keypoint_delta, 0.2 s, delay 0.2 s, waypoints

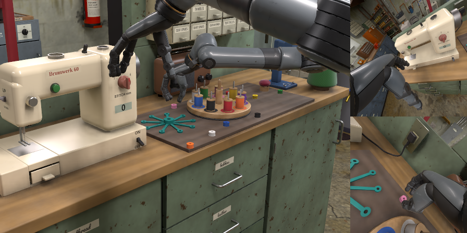R 2 487 1555, -2 100 2, -88 -2 47, 26, tips 17 26 123, 26 70 124, 6 69 124, -13 40 66. L -62 243 964, 0 100 0, 95 0 -31, 96, tips 17 13 122, 29 -106 123, 6 -107 125, -18 -107 121. Camera 538, 0 34 94, 100 -1 0

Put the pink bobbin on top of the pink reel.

R500502499503500499495499503t500497500i500501501m500501500r500500499 L501500501498500498499500501
